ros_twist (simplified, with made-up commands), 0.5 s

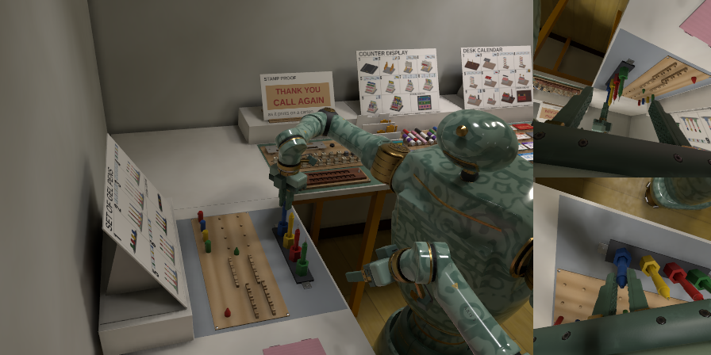R 350 -404 120, 0 0 -100, -27 96 0, 15. L 385 -7 197, -2 -71 -71, 100 -2 0, 80. Base. Camera 990 510 901, -45 -72 -53, -87 50 5

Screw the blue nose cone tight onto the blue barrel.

right_twist: {linear: {x: 0.000, y: 0.000, z: 0.000}, angular: {x: 0.00, y: 0.00, z: 0.42}}
right_gripper: {position: 0.008}
left_twist: {linear: {x: 0.000, y: 0.000, z: 0.000}, angular: {x: 0.00, y: 0.00, z: 0.00}}
left_gripper: {position: 0.080}
cmd_vel: {linear: {x: 0.000, y: 0.000}, angular: {z: 0.000}}
